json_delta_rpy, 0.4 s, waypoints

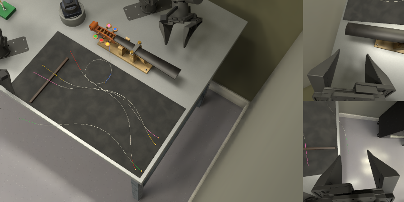R 317 -308 110, 54 11 -84, 66 -67 34, 75. L 309 306 106, 63 -13 -77, -66 -61 -44, 75. Camera 932 -60 1290, -35 16 -92, 35 93 3

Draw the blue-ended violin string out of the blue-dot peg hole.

{"left": {"position": {"x": 0.1, "y": -5.9, "z": -0.9}, "rotation": {"roll": 0.9, "pitch": 0.3, "yaw": -2.1}, "grip": 0.41}}
